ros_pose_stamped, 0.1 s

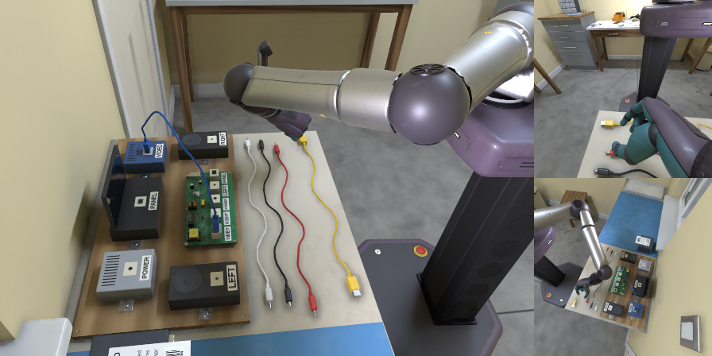R 444 -110 98, 4 -59 -80, -99 11 -13, 19, tips 15 23 124, 15 70 125, 6 44 75, -10 40 66, -21 39 59. Base. Camera 545 690 656, -5 -74 -68, -100 4 3
pose: {position: {x: 0.4444, y: -0.1105, z: 0.0978}, orientation: {x: 0.620, y: -0.720, z: 0.252, w: 0.188}}
gripper: {position: 0.0190}
thumb: {thumb_x: 0.0149, thumb_y: 0.0229, thumb_z: 0.1241}
index: {index_x: 0.0154, index_y: 0.0703, index_z: 0.1254}
middle: {middle_x: 0.0059, middle_y: 0.0436, middle_z: 0.0747}
ring: {ring_x: -0.0098, ring_y: 0.0401, ring_z: 0.0663}
little: {little_x: -0.0212, little_y: 0.0391, little_z: 0.0594}
base: {forward: 0.0000, left: 0.0000, turn_left: 0.000}

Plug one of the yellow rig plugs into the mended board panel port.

pose: {position: {x: 0.4002, y: -0.1165, z: 0.0597}, orientation: {x: 0.676, y: -0.639, z: 0.279, w: 0.240}}
gripper: {position: 0.0191}
thumb: {thumb_x: 0.0150, thumb_y: 0.0229, thumb_z: 0.1240}
index: {index_x: 0.0153, index_y: 0.0705, index_z: 0.1253}
middle: {middle_x: 0.0058, middle_y: 0.0436, middle_z: 0.0746}
ring: {ring_x: -0.0099, ring_y: 0.0401, ring_z: 0.0661}
little: {little_x: -0.0210, little_y: 0.0390, little_z: 0.0595}
base: {forward: -0.0001, left: 0.0000, turn_left: 0.000}
